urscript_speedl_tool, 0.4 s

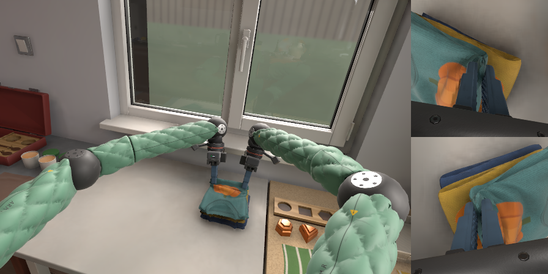R 200 607 789, -20 93 -32, -21 -36 -91, 7. L 79 609 813, 3 93 -37, 21 36 91, 7. Base. Camera 686, 3 46 89, 100 -7 0

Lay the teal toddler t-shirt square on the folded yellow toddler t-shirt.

speedl(in_tool([0.000, 0.000, 0.000, -0.01, 0.00, 0.00]), a=5) # right
rq_move(192) # right
speedl(in_tool([-0.001, 0.001, 0.000, 0.00, -0.02, 0.00]), a=5) # left
rq_move(182) # left
set_base([0.000, 0.000, 0.000])
